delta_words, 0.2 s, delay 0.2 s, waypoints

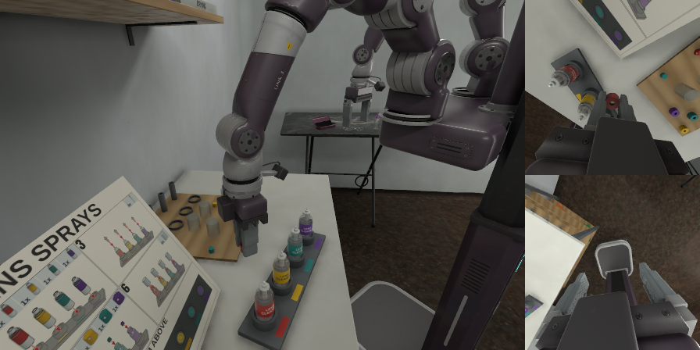R 336 265 975, 0 100 0, 80 0 60, 94. L -43 356 415, -1 100 0, -47 -1 88, 24. Base. Camera 1284, -1 44 90, 100 3 0

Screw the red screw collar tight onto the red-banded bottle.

R down 1 tipaway 0 L right 29 up 24 near 80 ccw 11 close 6 B500500500
